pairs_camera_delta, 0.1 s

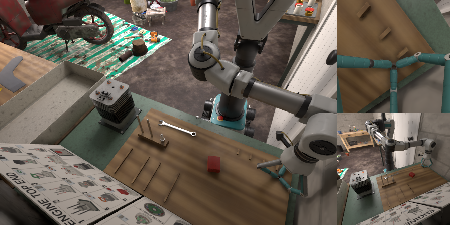R 374 234 645, 7 62 78, 98 11 -17, 10, tips 0 -11 166, 10 6 167, -10 5 167. Base. Camera 662, -7 -62 -78

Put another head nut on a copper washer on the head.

position x=+0 y=-4 z=-6 rotation rx=+0.0 ry=+0.1 rz=+0.0 grip=-10 thumb thumb_x=+0 thumb_y=+1 thumb_z=-1 index index_x=-2 index_y=-1 index_z=-1 middle middle_x=+3 middle_y=-1 middle_z=-2 | base forward=+0 left=+0 turn_left=+0.0
